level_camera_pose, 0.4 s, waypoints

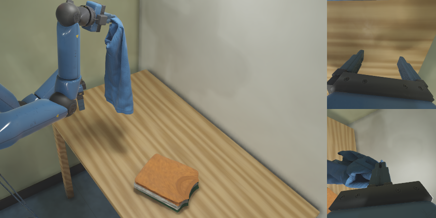R -166 559 1194, 48 38 79, 23 -92 31, 5. L -369 1119 1379, 5 100 2, -44 1 90, 94. Base. Camera 2016, 4 64 77, 100 -6 0
R458640549548538579523408531005 L408780595505600502456501590094 B500500500

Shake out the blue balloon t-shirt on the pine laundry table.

R460646547547541578524409534004 L409774591526596506464504593087
